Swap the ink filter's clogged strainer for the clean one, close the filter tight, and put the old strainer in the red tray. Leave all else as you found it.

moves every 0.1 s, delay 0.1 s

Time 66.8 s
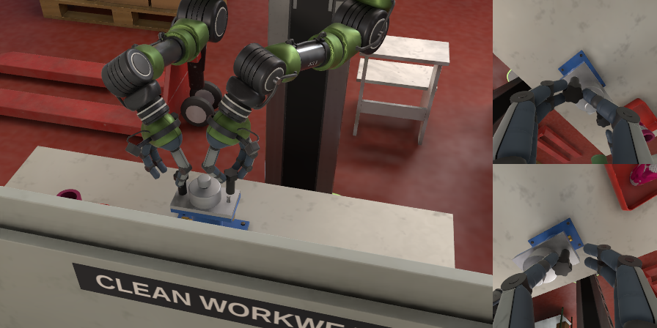C541 R454699473500600500419500559037t500468646i512522645m488522645e473656563 L489693466500600500416500445021t500519644i512481646m488481646e562649539

R503499525
R507498524t500500501i500501501m500502501
R500498518t500497501i500502501m500502501 L503500501
R494499510 L502500500
hold
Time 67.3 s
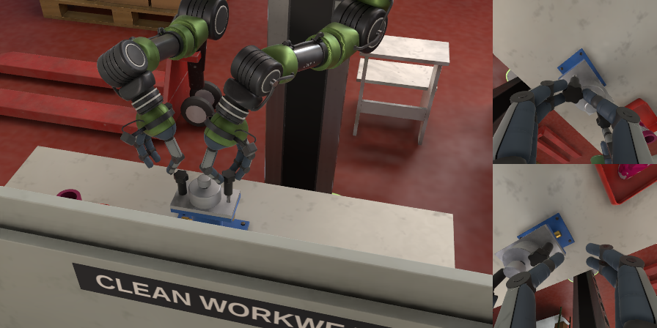C541 R452699481500600500419500559033t500475645i512525646m488524646e473657569 L488695467500600500417499445021t500519644i512481646m488481646e562649540

Rm500501500
Rt500499500
Rm500501500
hold
hold
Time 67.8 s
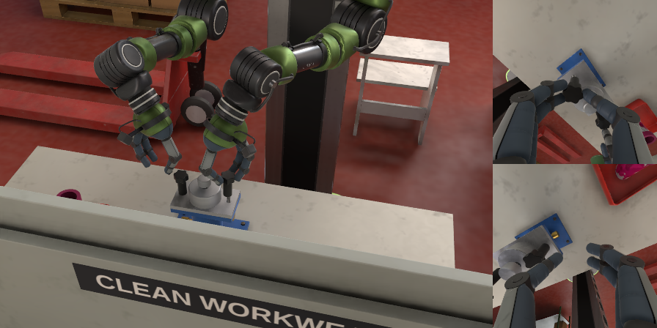C541 R451699482500600501419500559035t500473645i512525646m488526646e473657569 L488695466500600500417500445021t500519644i512481646m488481646e562649539

R502499501 L502499501t500483493i500516494m500517493
hold
hold
L502501501
L502503501
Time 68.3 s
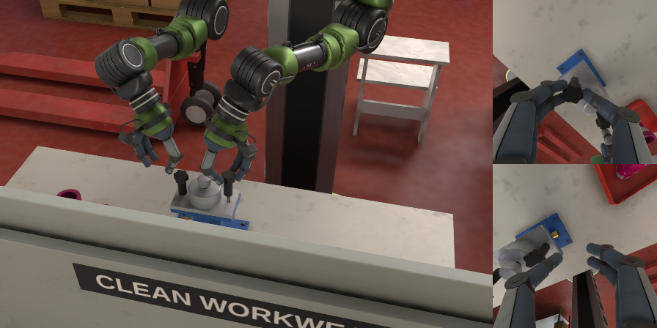C541 R451699482500600501419500559035t500473645i512525646m488526646e473657569 L488695466500600500417500445021t500519644i512481646m488481646e562649539

L502504502
L501504501
L501503501
L501503501
L501502500
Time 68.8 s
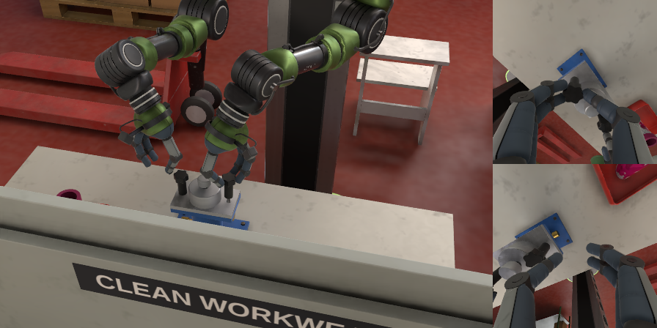C541 R451699482500600501419500559035t500473645i512525646m488526646e473657569 L488697466500600500417500445021t500519644i512481646m488481646e562649540

hold
L502500500
L503499501
L503499503
L501499503
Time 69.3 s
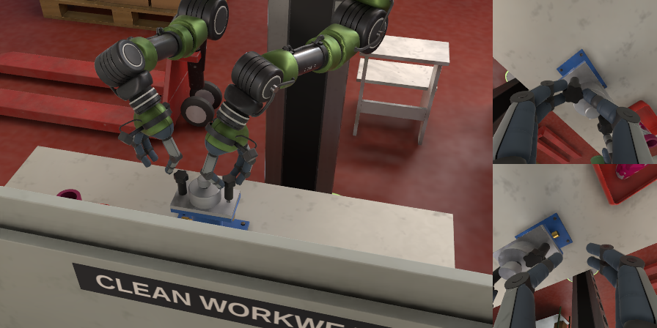C541 R451699482500600501419500559035t500473645i512525646m488526646e473657569 L488697466500600500417500445021t500519644i512481646m488481646e562649540

L499499503
L499500501
L500500500
L501501499
hold
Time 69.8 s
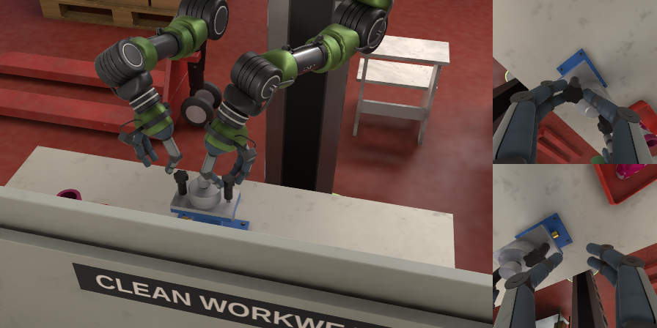C541 R451699482500600501419500559035t500473645i512525646m488526646e473657569 L488698466500600500417500445021t500519644i512481646m488481646e562649540

L502500500
hold
hold
L501502501
L501505501500501500500
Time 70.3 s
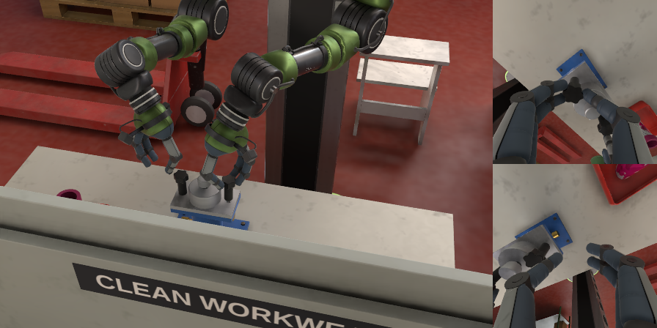C541 R451699482500600501419500559035t500473645i512525646m488526646e473657569 L488698466500600500417500445021t500519644i512481646m488481646e562649540

L501506501500507500500
L501504501500514500500
L501502501500521500500
L501500501500528500500
L502501501500539500500
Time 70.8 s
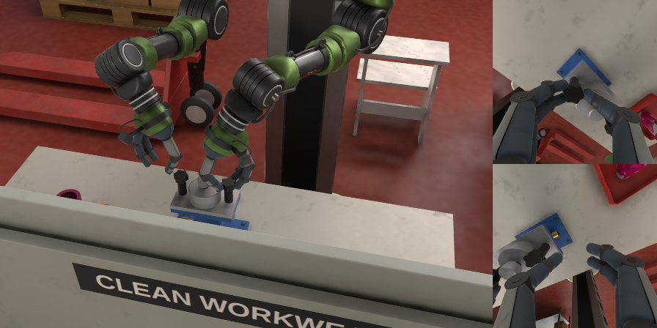C541 R451699482500600500419500559035t500473645i512525646m488526646e473657569 L488700466500600500408500460021t500519644i512482646m488482646e562649539

L502501501501550500500
L502500502501557500500
L502500501501558501500
L502500501500550501500
R503499500 L503500501500539501500t500486495i500511496m500512496
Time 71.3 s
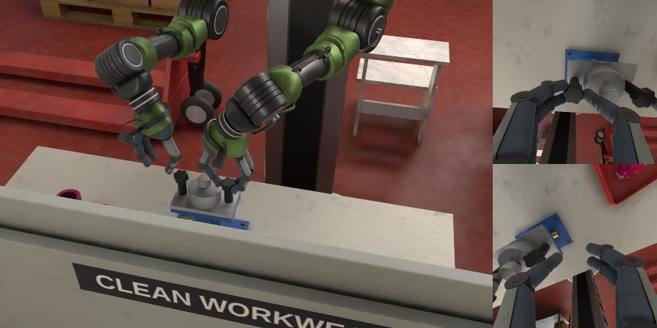C541 R451699482500600500419500559035t500473645i512525646m488526646e473657569 L488700466500600500406500535021t500520644i512482645m488482645e559643530

R508499496 L507499497500524500500t500495499i500504499m500504499
R515499493 L514497494t500501500i500499500m500499500
R522499497 L522497497t500501500i500497500m500497500
R528499503 L530498502t500500499i500495500m500495500
R535499503t500493502 L536500502t500496498i500495500
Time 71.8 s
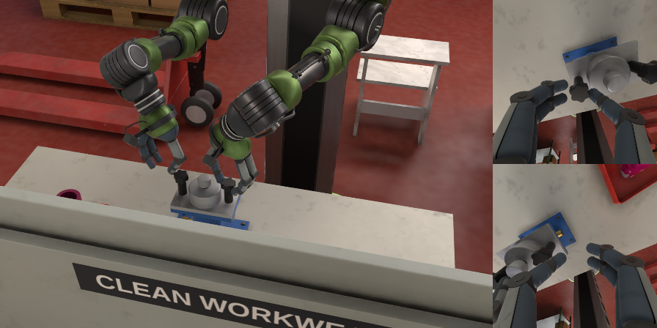C541 R454699481500600501419500559028t500480644i512525646m488526646e474657569 L491699466500600500420500560032t500530646i512481645m488481645e557639525

R535499498t500489503 L537500496t500493498i500497500m500497500
R519500485t500487503 L519500484500499500500t500490497
R496501477 L497501477t500494499m500498501
R477501477t500499500 L477500478t500500501i500498501m500498501
R469500485t500502499 L470499485t500503502m500498501
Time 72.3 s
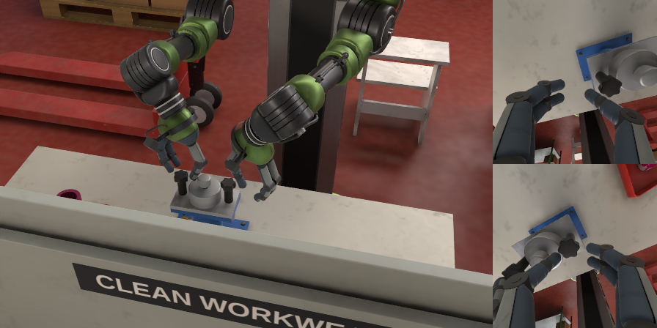C541 R463699476499600501419499559039t500470646i512525646m488526646e476657568 L499700461499600500419499559029t500523644i512477645m488477646e561641524

R467499496t500504499 L467498496t500506502i500498501m500498500
R469498506t500507499 L469499507t500509502
R486499518t500508499 L486500519t500509502
R507498525t500504499 L507499525t500504501
R524499524t500501500 L525499523t500501500i500499500
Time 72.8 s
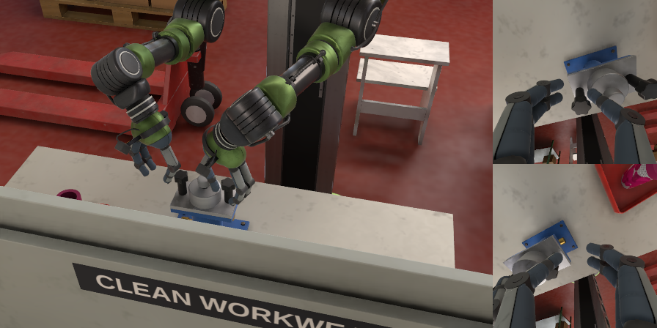C541 R451700476500600500419500559035t500474645i512525646m488526646e471656564 L488700461500600500419500559036t500528646i512475646m488474646e553633519

R532499517t500498500 L532499517t500499499
R536501507 L535500507t500495499
R534501497t500490502 L534500497t500491498
R517501485t500489503 L517500484t500490498
R495501477 L496501477t500496499
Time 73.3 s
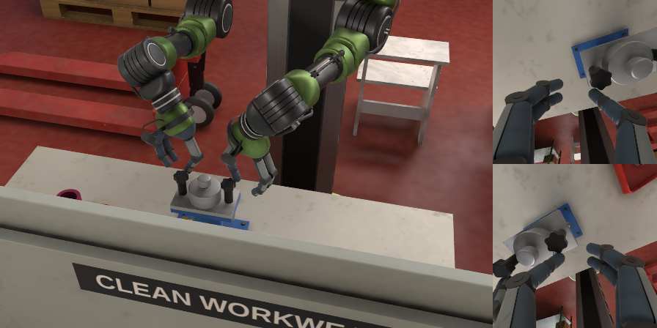C541 R463699481500600500419500559035t500474645i512525646m488526646e477658571 L500699466500600500419500559036t500528645i512474646m488474646e562643527

R478500478t500500501 L478500478t500500501
R471499485t500502499 L470499486t500502501
R467499495t500505499 L466499496t500506502
R468499505t500508498 L468499506t500509502
R485499517t500509498 L485500518t500511502
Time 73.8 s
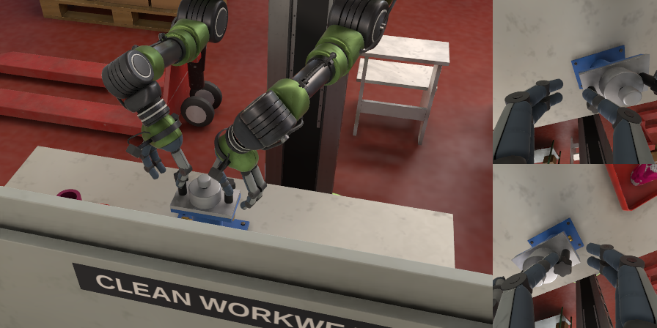C541 R455700472500600501419500559041t500468646i512525646m488526646e473656563 L491700457500600500419500559030t500521644i512474646m488474646e556634519

R506498525t500504499 L506499526t500506501
R524499524t500500501 L524499525t500501500
R532499518t500498501 L531499518t500498500
R536500508 L535500507t500495499
R534501497t500490502 L534500496t500492499
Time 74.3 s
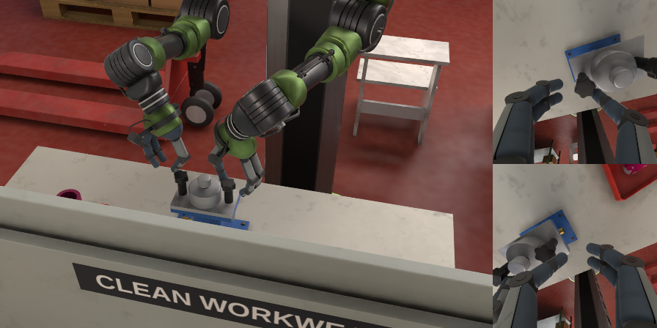C541 R457699482500600500419500559028t500481644i512525646m488526646e475658570 L494699467500600500419500559042t500533646i512474646m488474646e558641526

R516501484t500489502 L516500484t500491498
R495501477t500494501 L495501477t500496499
R478500478t500499500 L477500478t500500501
R471500486t500502500 L471499485t500502500
R467499495t500505499 L466499496t500507502
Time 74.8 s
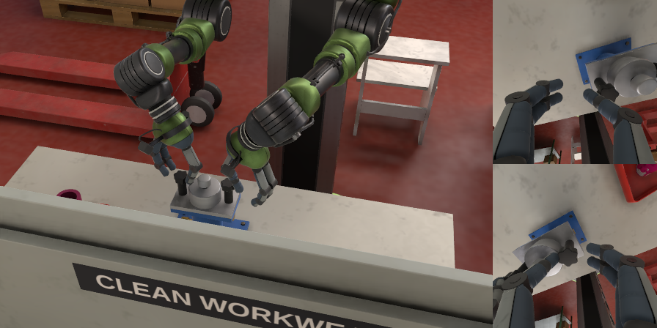C541 R460700474500600501419500559041t500467646i512525646m488526646e475657566 L497700459500600501419499559029t500520644i512474646m488474646e559638522

R468499505t500508499 L468500506t500509502
R485499517t500510498 L485500518t500511502
R506499525t500505499 L506499526t500506501
R524499524t500501500 L524498525t500501500
R532498517t500498500 L531499518t500498500
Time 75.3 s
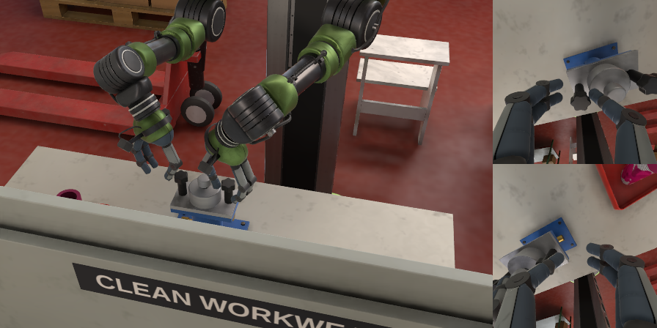C541 R452700478500600500419500559032t500477644i512525646m488526646e472656566 L489700463500600500419500559039t500531646i512474646m488474646e555636521

R536500508t500494501 L535500507t500495499
R534501497t500490502 L533501496t500492499
R516501485t500489503 L516500484t500491498
R497501477t500494501 L497500477t500496499
R488500482t500500501 L488499482t500499500
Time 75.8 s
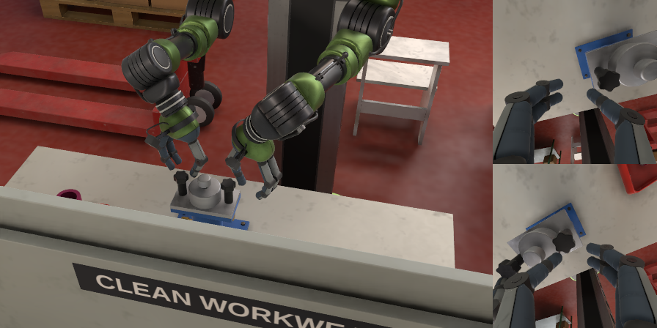C541 R464700478500600500419499559037t500471646i512525646m488526646e477658570 L501700463499600500419499559035t500526645i512474646m488474646e562643526

R491499492t500502500 Lt500502500
Rt500504499 Lt500505501
R499498503t500505499 L498499504t500506502
Rt500506498 Lt500508502
R497499501t500508498 L497499503t500509502
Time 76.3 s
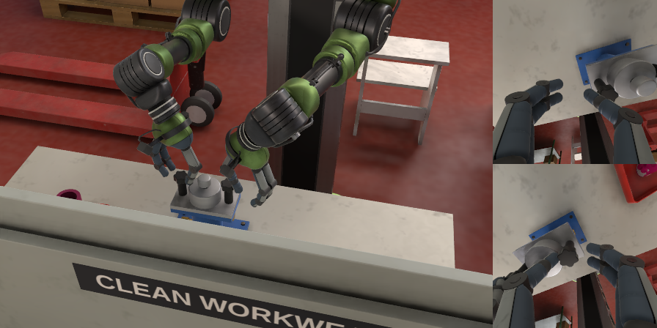C541 R461700474500600501419500559040t500468646i512525646m488526646e475657566 L498700459500600500419500559031t500522644i512474646m488474646e560639522

R489498498t500509498 L488500500t500510502
R479498496 L478500497t500511502
R469498498t500510498 L468500499t500512502
R467499505t500513498 L466501507t500514503
R482499518t500514497 L482501519t500514502
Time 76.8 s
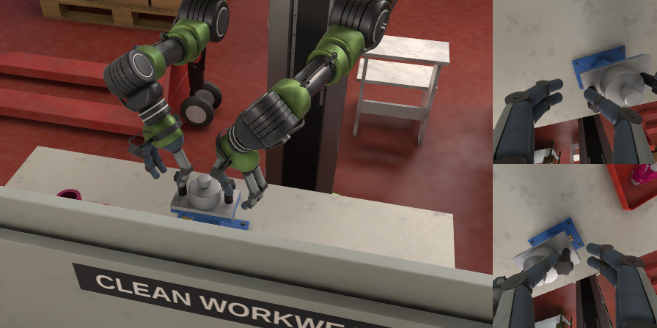C541 R455700472500600500419500559039t500469646i512525646m488526646e473656563 L492700457499600500419499559033t500525645i512474646m488474646e556634519

R504499526t500507498 L504499527t500505501
R523498525t500497501 L524498525t500496499
R532498517t500494502 L532499519t500495499
R535499506t500494502 L535500507t500494499
R532501497t500491502 L533501496t500492499
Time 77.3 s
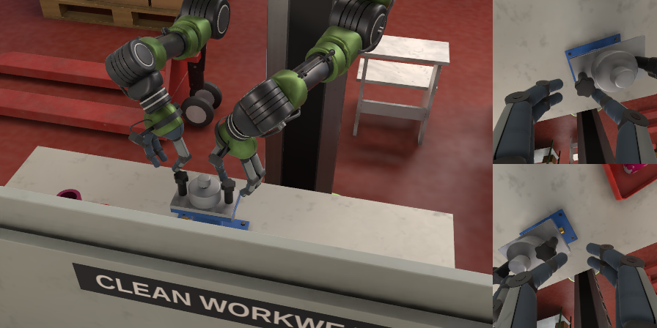C541 R458699482500600500419500559028t500480644i512525646m488526646e475658570 L494700467500600500419500559043t500534646i512474646m488474646e558641526

R515502485t500490502 L515501484t500491499
R494501477t500495500 L494500477t500497499
R478499478t500499500 L478499479
R471499485t500502500 L471499485t500502500
R467499495 L466499496t500507502
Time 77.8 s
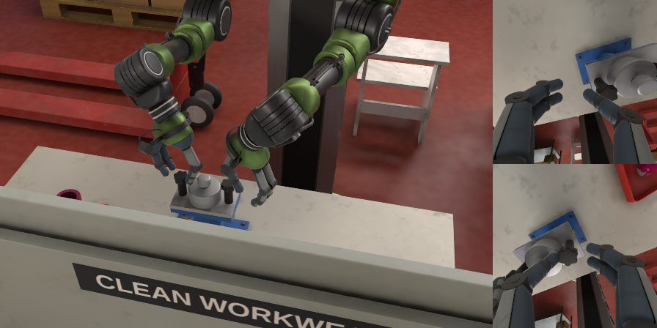C541 R460700474500600501419500559042t500467646i512525646m488526646e475657566 L497700459500600500419500559029t500520643i512474646m488474646e559638522

R468500505t500508499 L467500506t500510503
R484499517t500510498 L484500518t500511503
R505499525t500506499 L505499527
R523498524t500501500 L522499531t500500499
R532498518t500498500 L528499529t500497499
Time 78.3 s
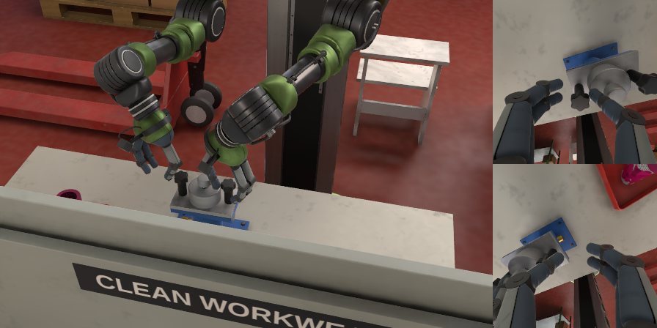C541 R452700478500600500419500559032t500476645i512525646m488526646e472656566 L489700463500600500419500559039t500530646i512474646m488474646e554636521

R536500508t500494501 L532500512
R534501497t500490502 L532500492
R516502484t500490502 L517500476
R494501477t500496501 L497500470
R477500478t500501500 L482499469
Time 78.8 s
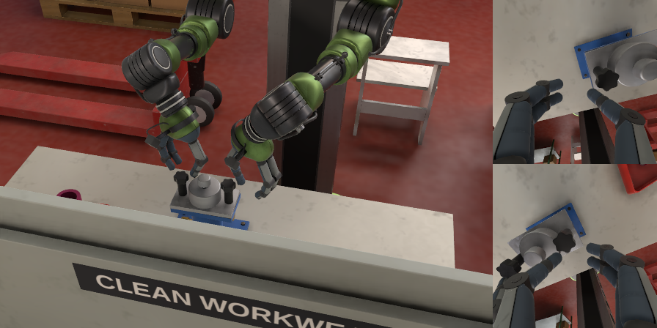C541 R464700478500600501419499559037t500471646i512525646m488526646e477658570 L500700464499600500419499559036t500527645i512474646m488474646e562643527

R471499486 L475499472
R467499495t500505499 L470499490t500505501
R468499505t500509499 L469498510
R485499517t500510498 L484498526t500501500
R506498526t500504499 L503498533
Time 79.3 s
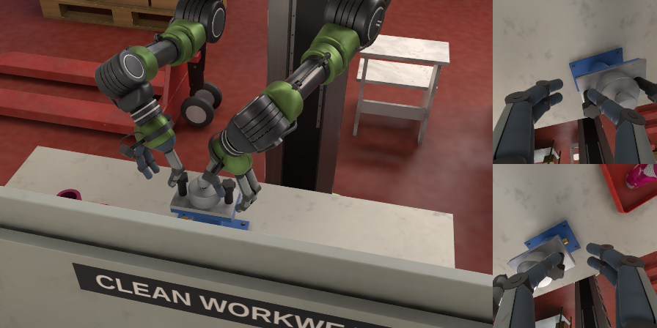C541 R451700474500600501419500559036t500472646i512525646m488526646e472655563 L489700457500600501419500559036t500528645i512474646m488474646e554632517

R521499531t500499500 L520499534
R527499529 L527499530t500499500
R532500513 L533500512t500496500
R532500493 L532500492
R516500477 L516500477t500499500
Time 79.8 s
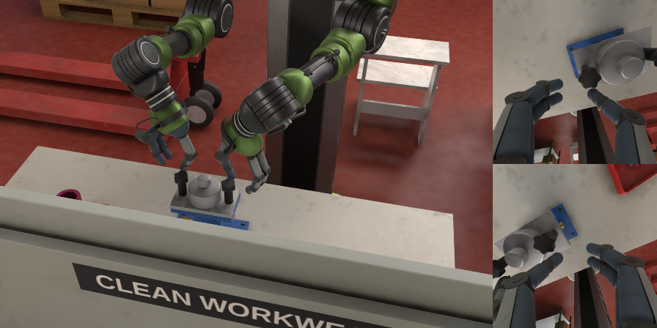C541 R460700483500600500419500559035t500473645i512525646m488526646e476659573 L497700468500600500419500559036t500527646i512474646m488474646e561644529

R497501471 L497500471
R483500469 L483499469
R476499472t500501500 L476499472
R469499489 L469499489t500505501
R468499509t500504499 L469499509
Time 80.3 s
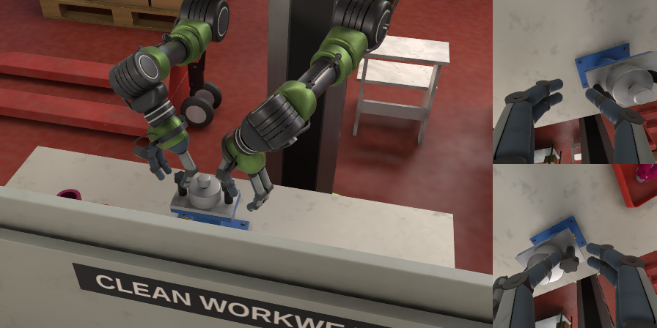C541 R458700471500600501419499559037t500471646i512525646m488526646e474656563 L495700456500600501419499559034t500526645i512474646m488474646e557635518

R484498525t500501500 L484498526t500501500
R504497532 L505498533
R520498534 L520498534
R527499531 L527499530
R533501513t500496501 L532500513t500496499
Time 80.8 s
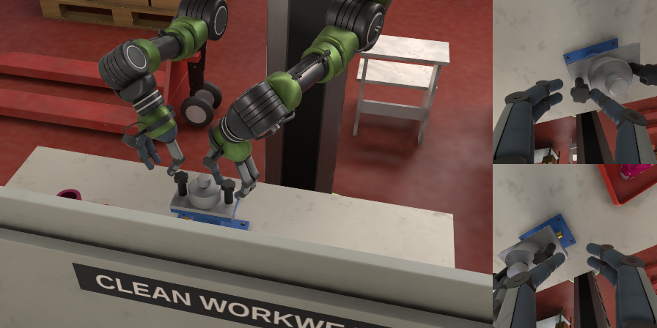C541 R454700481500600500419500559032t500476645i512525646m488526646e474657569 L491700466500600500419500559040t500531646i512474646m488474646e557639524

R532500492 L532500492t500496499
R516500476 L517500476t500499500
R499500471500499500500t500501500 L499501471
R496500476500494500500t500505499i500497500m500497500 L496500475
R502500484500485500500t500509498i500494499m500494499 L502499483
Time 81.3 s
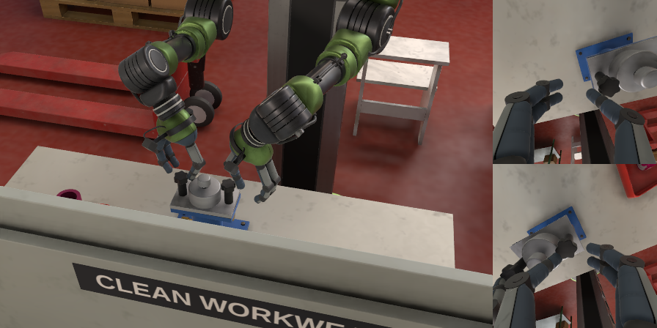C541 R463700476500600501419499558037t500471646i512525646m488526646e476657568 L500700461500600501419499559033t500524645i512474646m488474646e561641524

R505500492500467500500t500517495i500489497m500489497 L506499492t500503501
R504499498499454500500t500521492i500486495m500486495
R502498501499461499500
Rt500519493i500488497m500487497
Rt500518493m500487496
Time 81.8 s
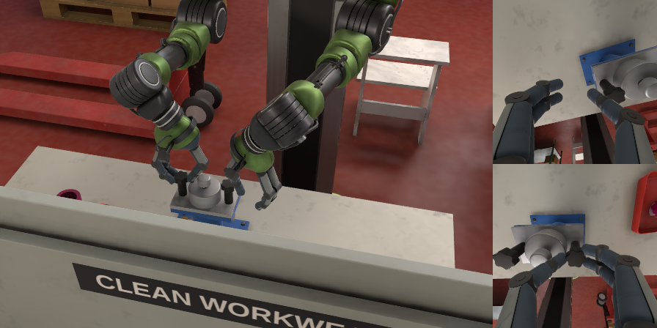C541 R464701473500600500401500515021t500480644i512518645m488519645e473654558 L500700457500600500419500559036t500527646i512474646m488474646e560638521

R501497502500498500500
R501498502i500488496 L501499502
hold
hold
R501498501500511500500t500525488i500482493m500481493
R501498501500522500500t500526487i500481492m500480492
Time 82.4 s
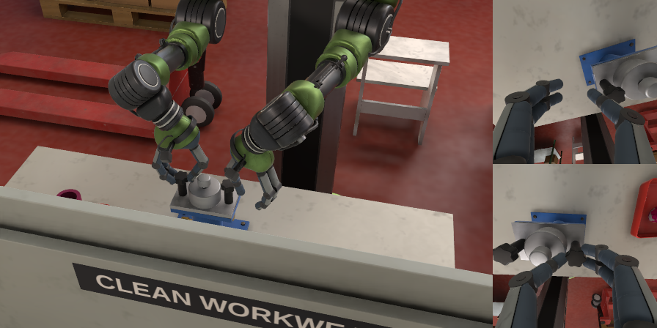C541 R464701473500600500401500511021t500480644i512518645m488519645e473653557 L500700457500600500419500559036t500528646i512474646m488474646e560638521

R501498501500531500500t500527487i500480492m500479492
R501498502500533500500
R501498502499533500500
R501498502499533500500
R501498502499533500500
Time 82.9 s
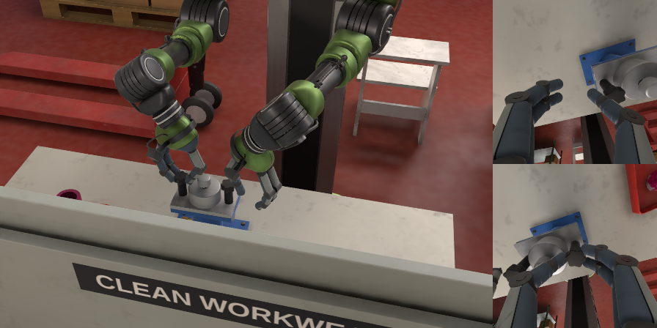C541 R463701473499600501413499550020t500481644i512517645m488518645e475656563 L501700457500600500419500559036t500528646i512474646m488474646e561638521

R501498502499533500500
R501498501499533500500
R501498501500533500500
R501498501500534500500
R501498502499534500500
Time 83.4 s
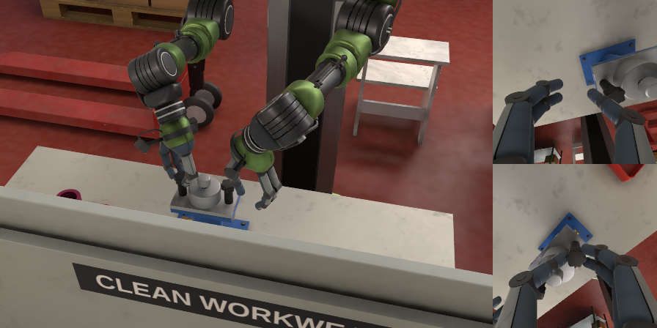C541 R463701472500600501447499585020t500481644i512517645m488518645e478658570 L500700457500600500419500559036t500528646i512474646m488474646e560638521

R501498502499534500500
R501498502499531500500
R502498501499522501500
hold
hold
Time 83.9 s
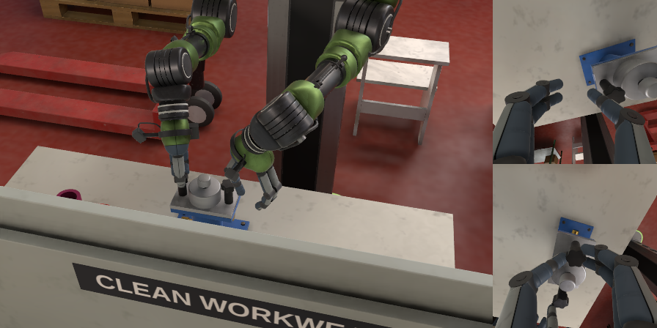C541 R463701473500600501490499600020t500481644i512517645m488518645e480659574 L500700457500600500419500559036t500528646i512474646m488474646e560638521

R502498501500502500500m500478491
hold
hold
R502497502t500521491i500485494m500483494 L496499505
Rt500507497i500495498m500494498 L489499507
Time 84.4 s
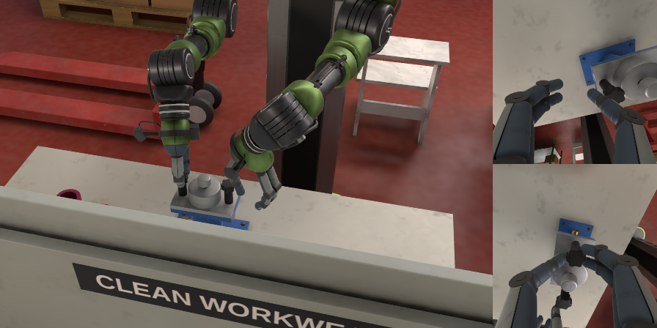C541 R463701472500600501494499600020t500481644i512517645m488518645e480659574 L500700457500600500419500559036t500528646i512474646m488474646e560638521

Rt500499500i500501500m500501500 L483499498
R502496501t500498500i500502500m500502500 L479499488
R501493501t500498500i500503500m500503500 L472499494
R500488501t500501500i500499500m500501500 L471499510t500504500
R499478503499498501500t500495500i500505500m500506500 L485499524t500501500
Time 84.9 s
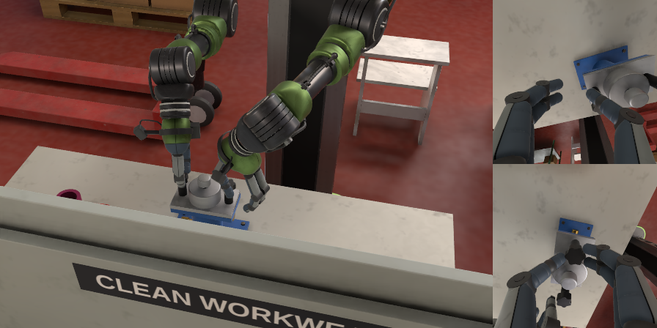C541 R463700473500600500494500600026t500478644i512521646m488521646e480659574 L493700456500600500419500559035t500527646i512474646m488474646e555632517

R497470505498495503500t500486501i500515501m500514501 L502498529500499500500t500499500
R494472510496491506500t500480501i500522501m500520501 L506499526500493500500t500495499i500503500m500503500
R491479513494487509500t500484501 L500500520500485500500t500488496i500508498m500507498
R488487515492484510500m500510500 L497501512500469500500t500480494i500512497m500512497
R487492515491483511500t500496500 L498500505500454500500i500511497
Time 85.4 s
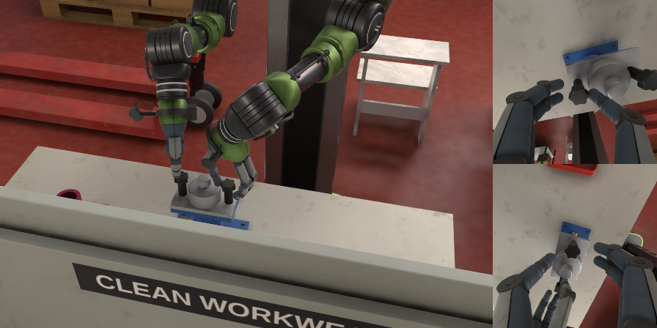C541 R461690475494600496485503599061t500460645i512539647m488538647e480659576 L489700465500600500415500553033t500526645i512477646m488477646e556639525

R486494515491483511500 L501499501500443500500t500504502i500495502m500495502
R486495515492483511500 L502499500500440500500t500501501i500499501m500498501
R486495516492483511500t500499500 L502499500499439501500t500492498i500506499m500505499
R486495516492483511500 L501499500499442501500t500482493i500513496m500513496
R486495516492483511500 L500499500499460501500t500480492i500514495m500514495
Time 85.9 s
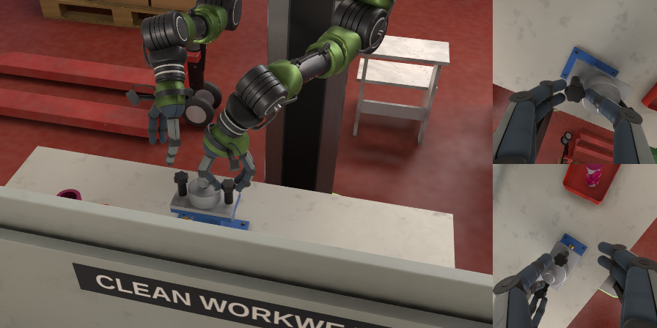C541 R454687481481596480459511591069t500456645i512542647m488542647e482661587 L488700466501600501403501477025t500523645i512481646m488480646e561647536

R485495515492483511500 L501499500499479501500t500480492i500514495m500513496
R486495515492483511500 Lt500481493
R486495516491483511500
R486495516491483511500
R485494516491483511500
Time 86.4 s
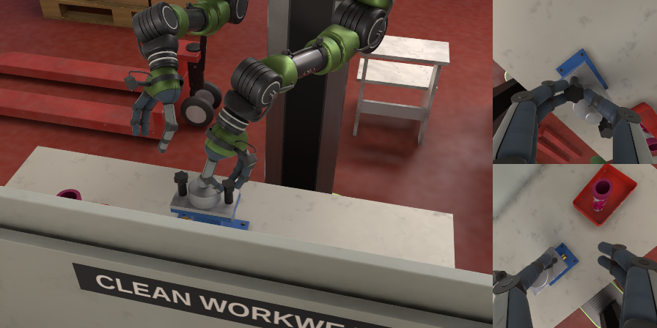C541 R447685487473589463435512575069t500456645i512542647m488542647e486661597 L488701466500600500417500444021t500520644i512482645m488482645e562649540

R485495515492483511500
R485495515492483511500
R485495515492483511500
R485494515492483511500
R487495514492485510500
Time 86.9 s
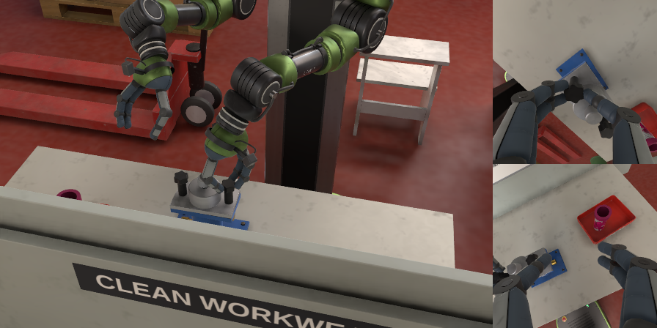C541 R440683493471578445417508555069t500456645i512542647m488542647e491660602 L488701466500600500417500445021t500520644i512482645m488482645e562649539

R489495512493486509500
R490496511494489508500
R492497509496491506500
R496498506497494504500
R499499503499497502500
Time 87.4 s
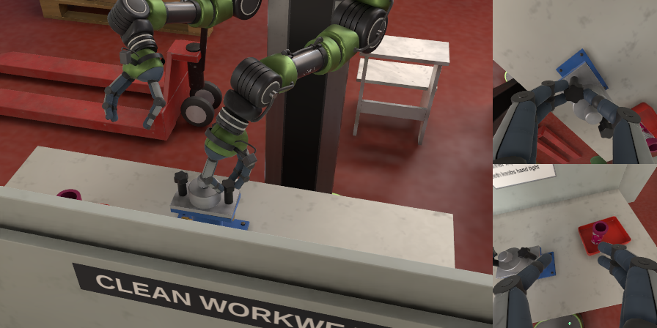C541 R435681498474568432407501536069t500456645i512542647m488542647e494660602 L488701466500600500417500445021t500520644i512482645m488482645e562649539

hold
hold
hold
L501499501500502500500
L501499501500511500500t500475488i500520492m500519493
L501499501500522500500t500473487i500522491m500520492
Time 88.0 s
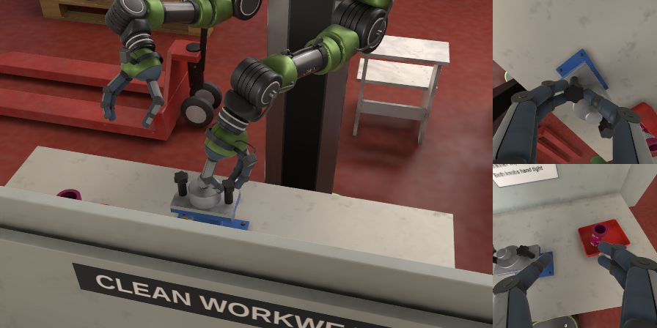C541 R434681499475567430406500534069t500456645i512542647m488542647e494660602 L488701466500600500417500445021t500520644i512482645m488482645e562649539

L501499501500530500500t500472486m500521491
L501499501500534501500i500523491
L501499501500534501500
R501499501 L501499501500534501500
L501498501500534501500
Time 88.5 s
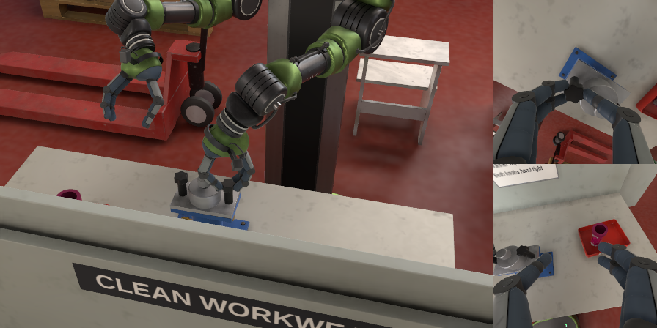C541 R434681499475567430406500534069t500456645i512542647m488542647e494660602 L488701466500600500401501483020t500519644i512483646m488483645e561647535

L501498501500534501500
L501499501500534501500
L501499501500534501500
L501498501500534500500
L501499501500534500500
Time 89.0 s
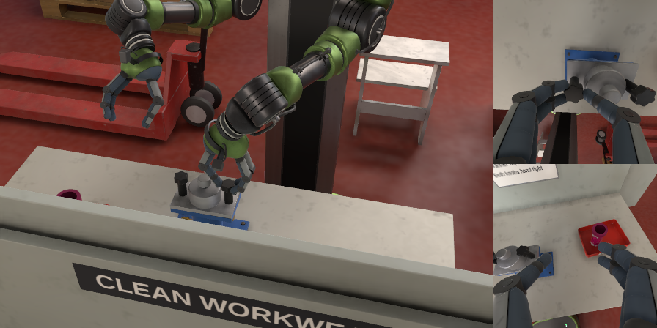C541 R434681499475567430406500534069t500456645i512542647m488542647e494660602 L488701467500600500406500533020t500520644i512482646m488483645e558642529

L501499501500534500500
L501498501500535501500
L502498501501535501500
L501498501501534501500
L501498501501527500500
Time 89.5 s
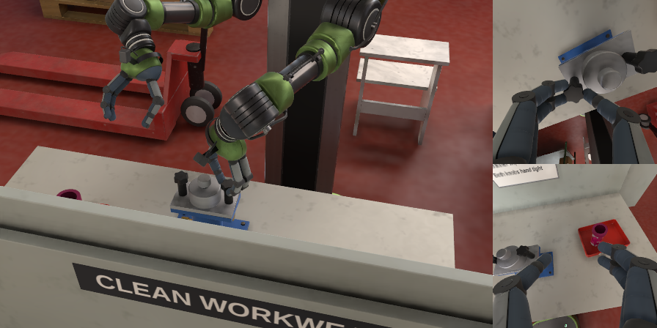C541 R434681499475567430406500534069t500456645i512542647m488542647e494660602 L488701467500600500434500575020t500520644i512482646m488483645e553635522

L501499501500498500500
hold
hold
hold
hold
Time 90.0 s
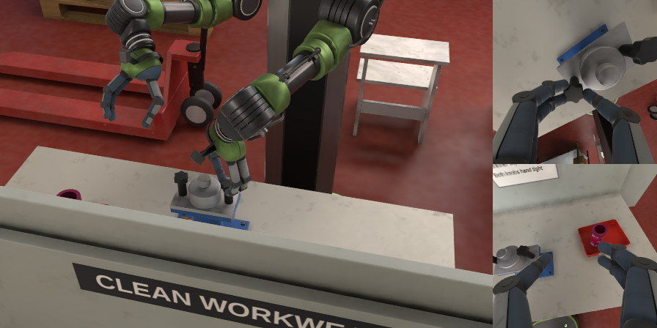C541 R434681499475567430406500534069t500456645i512542647m488542647e494660602 L488701467500600500440500580020t500520644i512482646m488483645e552633520

Lt500477489i500520491m500517493
L501498501t500490497i500509497m500507498
Lt500501500i500499500m500499500
L501497501t500502500i500498500m500498500
L501494501t500503500i500497500m500497500
L502488501t500499500i500501500m500501500
L505478502499499502500t500502500i500497500m500498500
